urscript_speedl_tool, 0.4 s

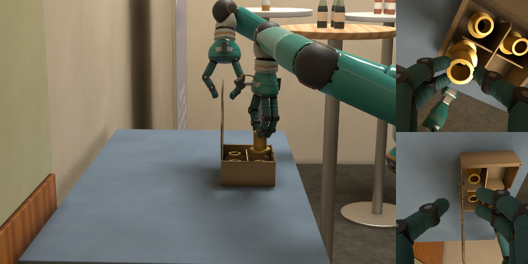R 71 307 1793, -2 93 -38, 100 0 -5, 31, tips 0 -24 145, 12 24 146, -12 24 147. L 157 371 1618, -7 100 -3, -37 0 93, 24, tips 0 21 145, 12 -21 146, -12 -20 146. Base. Camera 510, 0 23 97, 100 0 0

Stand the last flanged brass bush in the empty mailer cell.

speedl(in_tool([0.000, 0.000, 0.000, 0.00, 0.00, 0.00]), a=5) # right
rq_move(193) # right
set_thumb([0.000, 0.000, 0.000]) # right
set_index([0.000, 0.000, 0.000]) # right
set_middle([0.000, 0.000, 0.000]) # right
speedl(in_tool([-0.075, 0.172, 0.005, -0.06, 0.03, 0.86]), a=5) # left
rq_move(236) # left
set_thumb([0.000, 0.000, 0.000]) # left
set_index([0.000, 0.000, 0.000]) # left
set_middle([0.000, 0.000, 0.000]) # left
set_base([0.000, 0.000, 0.000])
